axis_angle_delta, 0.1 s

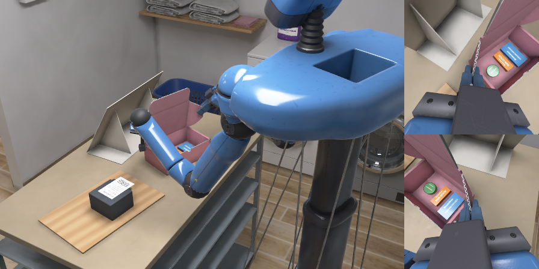R 665 -118 168, 53 44 -73, 74 -66 14, 6. L 655 183 170, 56 -40 -72, -69 -71 -15, 6. Base. Camera -755 1046 1169, 66 -54 -52, -64 -77 -1

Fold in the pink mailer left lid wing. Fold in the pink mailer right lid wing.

right position: -1.1 1.6 -0.5; rotation: 0.23 -0.09 -0.97 19.0; gripper: 0.0
left position: -1.1 -1.7 -0.6; rotation: -0.23 -0.10 0.97 19.1; gripper: 0.0
base: 0.0 0.0 0.0
